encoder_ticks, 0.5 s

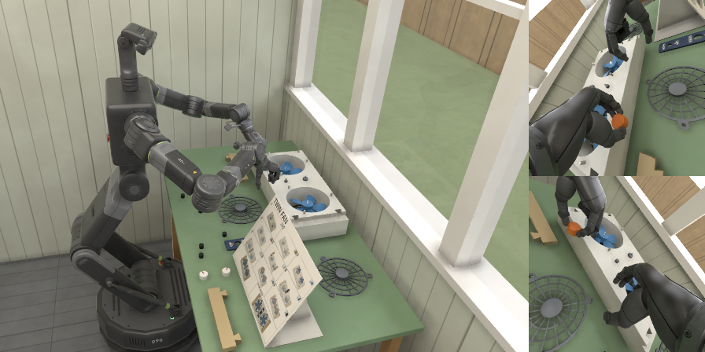R joints 63 56 -70 110 61 -59 25, 482 -199 963, 0 -1 -100, 87 50 0, 58, tips 15 10 124, 23 83 125, 7 84 125, -10 41 66, -22 39 59. L joints 57 23 -61 95 55 -70 10, 489 -7 951, -1 0 -100, -62 78 1, 22, tips 14 -27 124, 24 -63 125, 6 -65 125, -10 -43 56, -22 -42 51. Torso joints 354. Base. Camera -34 -1679 2006, 27 80 -54, 96 -28 6
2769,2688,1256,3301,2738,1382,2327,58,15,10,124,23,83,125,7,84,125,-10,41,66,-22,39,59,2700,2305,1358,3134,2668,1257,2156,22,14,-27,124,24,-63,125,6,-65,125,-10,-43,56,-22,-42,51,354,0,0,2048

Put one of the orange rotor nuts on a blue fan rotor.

2770,2689,1257,3302,2739,1381,2328,59,15,10,124,23,83,125,7,83,125,-10,41,66,-21,39,60,2787,2181,1367,2815,2519,1283,2342,7,16,-48,118,22,-55,122,5,-53,120,-10,-43,56,-22,-42,50,353,0,0,2048
